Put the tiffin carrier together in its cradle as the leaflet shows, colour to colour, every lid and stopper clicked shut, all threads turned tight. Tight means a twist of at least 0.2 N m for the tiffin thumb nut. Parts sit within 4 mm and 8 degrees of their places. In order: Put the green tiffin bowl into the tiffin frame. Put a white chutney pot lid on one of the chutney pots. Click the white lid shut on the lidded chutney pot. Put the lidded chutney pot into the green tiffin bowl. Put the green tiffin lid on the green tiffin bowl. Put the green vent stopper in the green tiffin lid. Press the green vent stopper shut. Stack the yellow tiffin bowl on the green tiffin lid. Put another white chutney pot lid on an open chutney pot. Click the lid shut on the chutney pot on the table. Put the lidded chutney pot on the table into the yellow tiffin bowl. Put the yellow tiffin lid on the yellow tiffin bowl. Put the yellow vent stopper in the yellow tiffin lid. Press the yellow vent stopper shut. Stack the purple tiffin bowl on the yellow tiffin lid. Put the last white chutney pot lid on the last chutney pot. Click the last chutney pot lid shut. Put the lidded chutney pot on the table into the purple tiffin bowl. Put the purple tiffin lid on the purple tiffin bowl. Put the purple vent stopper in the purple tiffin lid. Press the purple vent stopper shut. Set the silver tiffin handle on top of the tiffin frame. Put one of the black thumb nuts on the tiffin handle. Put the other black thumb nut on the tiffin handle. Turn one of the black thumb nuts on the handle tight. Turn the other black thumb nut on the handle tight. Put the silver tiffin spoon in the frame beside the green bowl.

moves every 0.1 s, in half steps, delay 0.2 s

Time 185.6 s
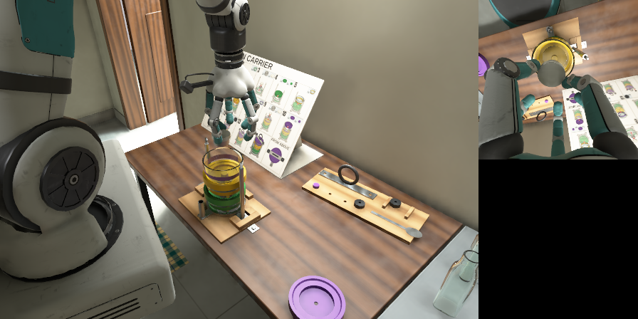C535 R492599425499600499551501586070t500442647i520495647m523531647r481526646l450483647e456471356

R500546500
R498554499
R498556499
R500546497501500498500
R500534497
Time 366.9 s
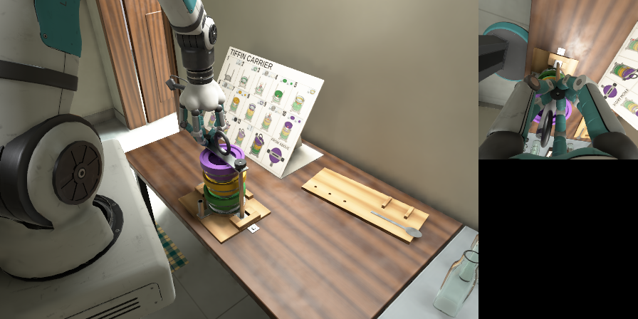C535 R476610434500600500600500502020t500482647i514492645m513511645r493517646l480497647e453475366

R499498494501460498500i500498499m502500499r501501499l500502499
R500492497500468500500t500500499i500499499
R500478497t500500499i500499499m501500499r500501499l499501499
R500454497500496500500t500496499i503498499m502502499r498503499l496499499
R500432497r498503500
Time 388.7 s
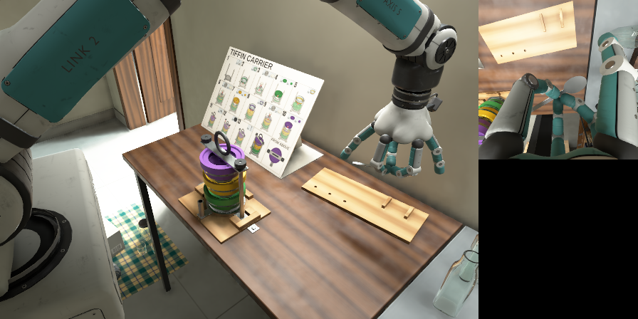C535 R567606384500600499465499406006t500491632i593470643m507509633r493509633l409470645e483498345

B434500500
B432500500
B431500500
B432500501
B435500501
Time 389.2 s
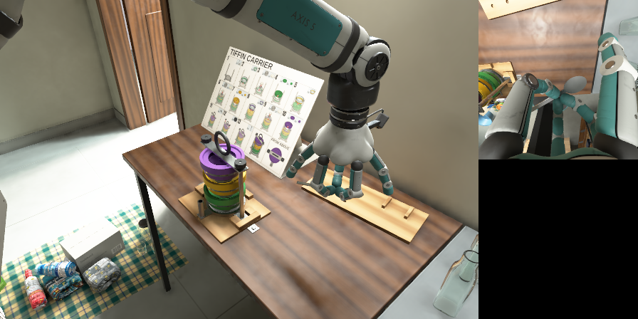C535 R534606369500600499465499406006t500491632i593470643m507509633r493509633l409470645e451499330

B439500500
B443500500
B449500500
B456500500
B464500500
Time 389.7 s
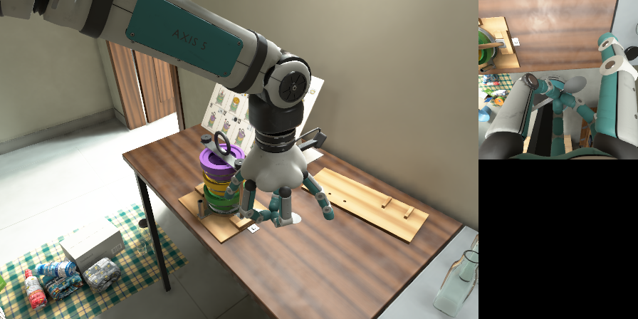C535 R504606355500600500465500406006t500491632i593470643m507509633r493509633l409470645e421499316

B473500501
B483500500
B492500500
hold
hold
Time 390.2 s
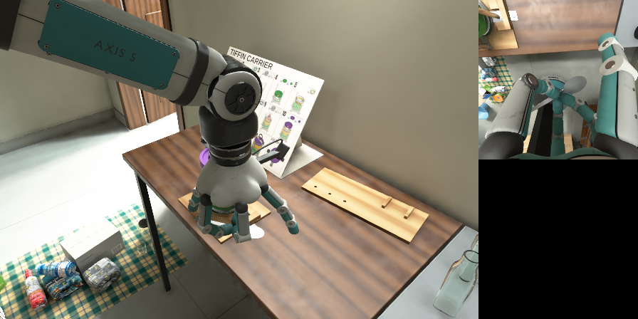C535 R492606350500600500465500406006t500491632i593470643m507509633r493509633l409470645e409499311

hold
hold
R496496499504498495500l510504504
R495500503505494491500
R494500508506492489500l510504503
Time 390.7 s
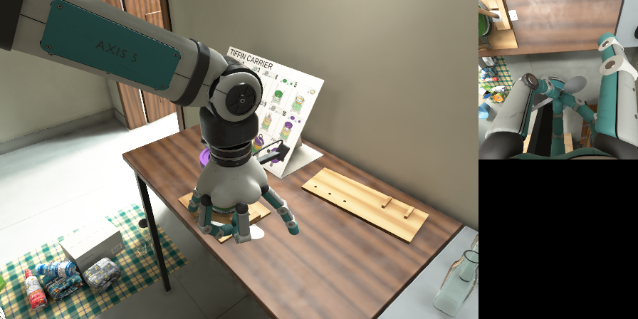C535 R493606350501600500465501406006t500491632i593470643m507509633r493509633l411471646e409498311

R494502511506490487500l508503502
R493500512508488484500l508502501
R490502512508486481500l508502501
R490502512509486479500
R490502515509486479500
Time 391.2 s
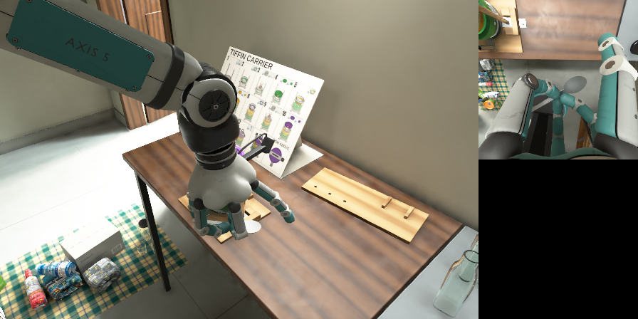C535 R491607354514599507476511403006t500491632i593470643m507509633r493509633l425476650e404492310

R489504517509484476500
R490504518509482474500
R488504518510482472500
R488504518510482472500
R486504520508482471500
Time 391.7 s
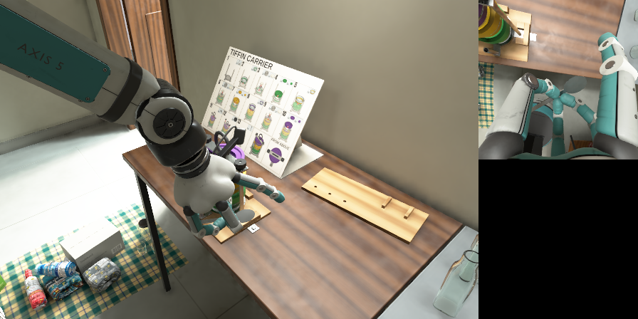C535 R489608359535592519495522403006t500491632i593470643m507509633r493509633l428476650e398487309

R488504521508482468500
R488506521509482466500
R487506523509482466500
R488506524508484468500
R488506524509484466500
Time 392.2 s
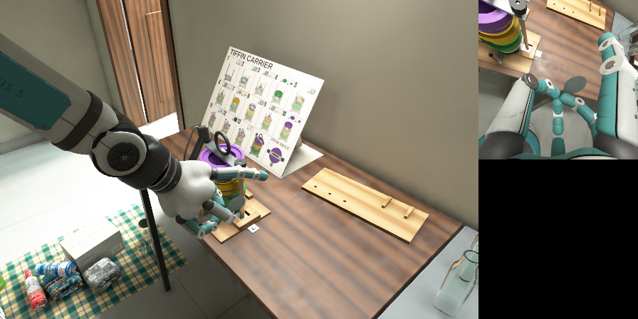C535 R487610366555576533519527406006t500491632i593470643m507509633r493509633l428476650e395485310

R487506523508484465500
R487506523508484465500
R489506522508486465500
R489508520507486467500
R491506521507486467500
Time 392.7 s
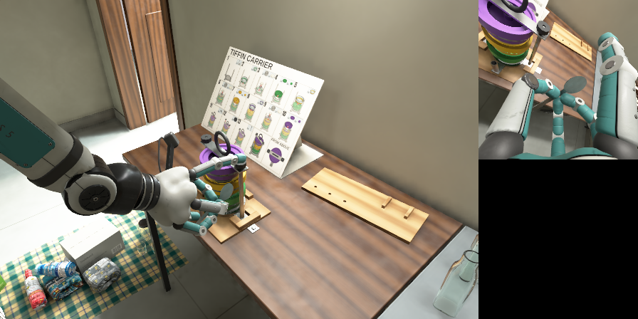C535 R484611374570553547541524412006t500491632i593470643m507509633r493509633l428476650e398490316

R489506522508488468500
R489506520508490468500
R490506518507492469500
R492504516506492471500
R492504516504494473500
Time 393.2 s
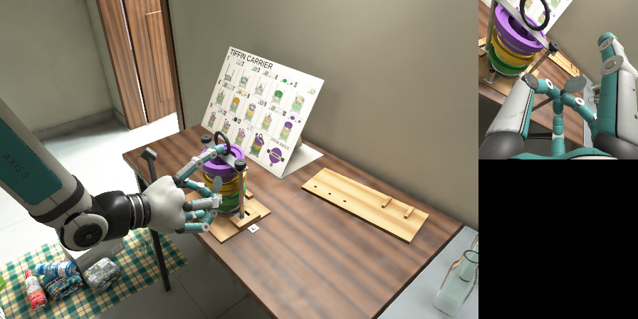C535 R482613381577526558556513418006t500491632i593470643m507509633r493509633l428476650e404500323

R492504516505496475500
R491504514506498477500
R494502511506498479500
R495502509504500483500
R495502509503500484500
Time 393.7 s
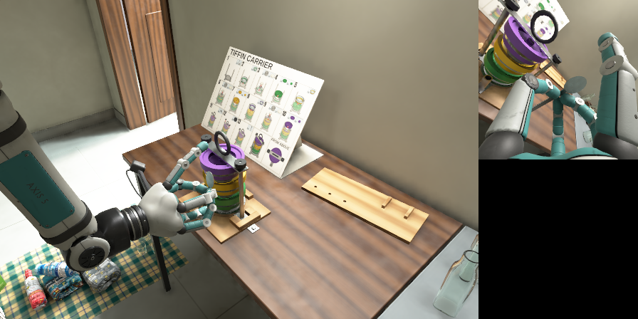C535 R480614385579506561561504421006t500491632i593470643m507509633r493509633l428476650e408511329

R495502506502500488500
R496500502502500494500
hold
R500496497
hold
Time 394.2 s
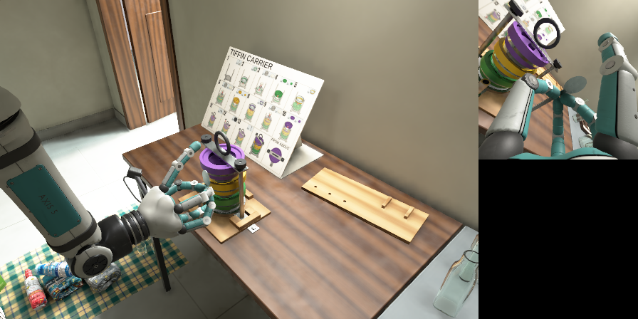C535 R479614387579500561561500421006t500491632i593470643m507509633r493509633l428476650e408516331

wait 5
Rl507503499
hold
Rl507503499
Rl508502499
Rl508502498
Rl508502498
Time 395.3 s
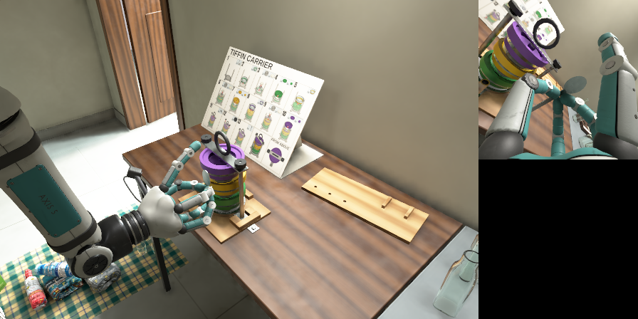C535 R479614387579500561561500421006t500491632i593470643m507509633r493509633l436479649e408516331

hold
hold
hold
R497506513508500506500
R493512528520500514500
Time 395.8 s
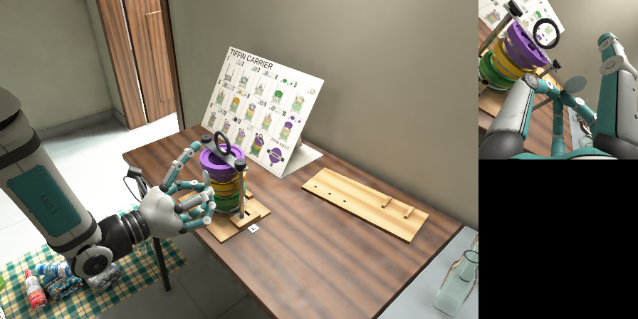C535 R479614387579500561561500421006t500491632i593470643m507509633r493509633l445482647e408516331

R491516534526502519500
R490516531528502520500
R492514529528502523500
R492514529528502523500
R491514534528502520500
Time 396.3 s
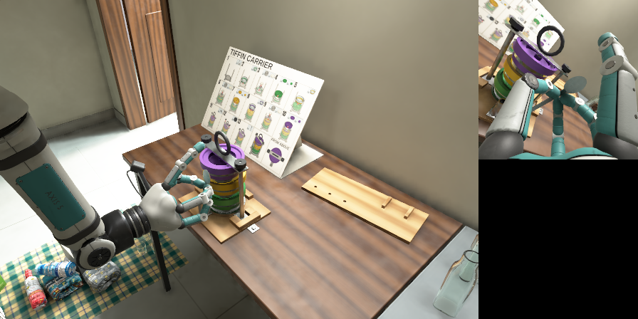C535 R477619396580500559556532424006t500491632i593470643m507509633r493509633l445482647e406521337

R490518531524502517500
R495516519514500511500
R496514505505500504500
R500510497
R500506497
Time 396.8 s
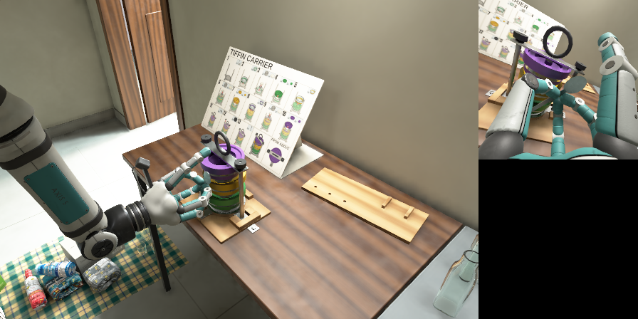C535 R476624402581500559551548429006t500491632i593470643m507509633r493509633l445482647e404526342

R500502497
R498502496
R501502496
R502500494498500499500
R497496500491500492500
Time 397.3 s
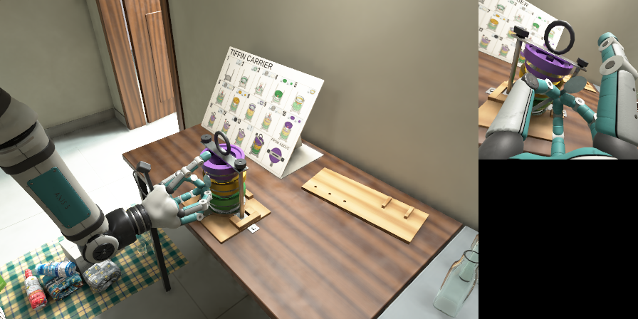C535 R476626401581500559552548429006t500491632i593470643m507509633r493509633l445482647e404528342

R491494508479500485500
R487494513474500481500
R486496514474500481500
R487498515474500481500
R487498515474500481500
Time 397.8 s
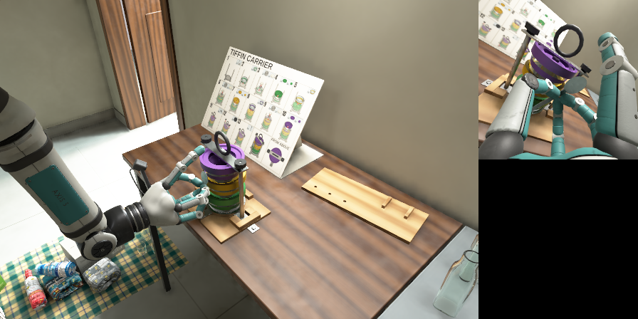C535 R474625405581501559557524421006t500491632i593470643m507509633r493509633l445482647e402528344

R486498514475500480500
R487498513477500481500
R492500506485500490500
R496498502
hold
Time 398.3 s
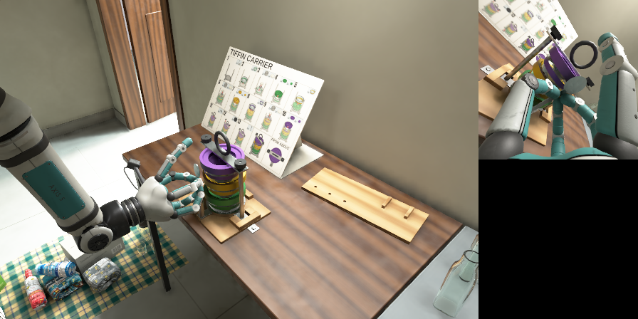C535 R471625408581501558558501419006t500491632i593470643m507509633r493509633l445482647e400528346

hold
hold
R500508497
R500520497
R500526497
R500526497
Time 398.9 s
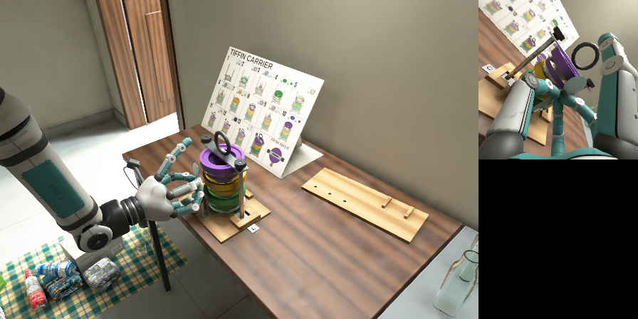C535 R471627408581501559559501419006t500491632i593470643m507509633r493509633l445482647e400530347

R500522497501500498500
R501518498
R503510500501500498500
R503506500501500498500
R500502500
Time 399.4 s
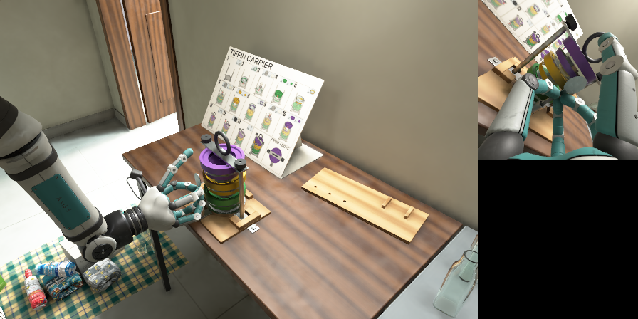C535 R472634408581500559559501419006t500491632i593470643m507509633r493509633l445482647e401537348

R498502499
hold
hold
R500498497
hold
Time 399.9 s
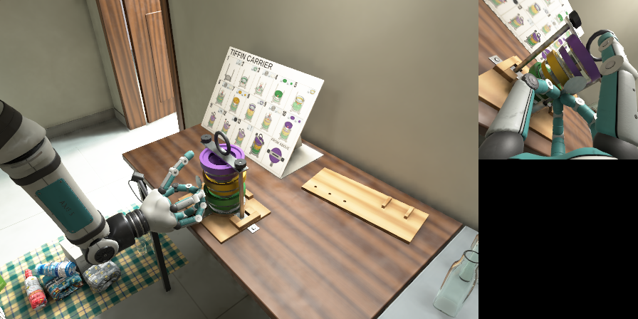C535 R472635409581499559559501419006t500491632i593470643m507509633r493509633l445482647e401538348

hold
Rt500481513m500499500r500499500l501501500
Rt500460518m500499500r500499500
Rt500473509m500501500r500501500
Rt500476501m500501500r500501500
Rt500468499
Rt500465500
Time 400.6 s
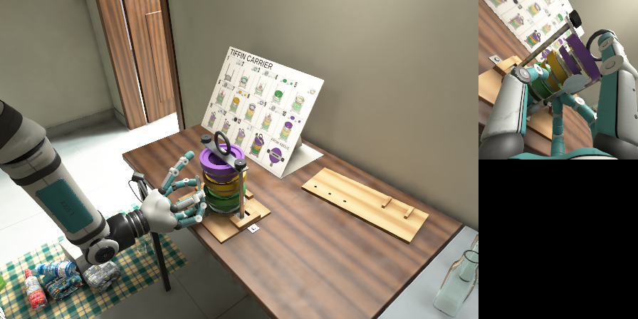C535 R472635409581499559559501419029t500456645i593470643m507510633r492509633l445483647e401538348

Rt500473499
Rt500489499m499500500
Rt500496500
hold
Rt500500501
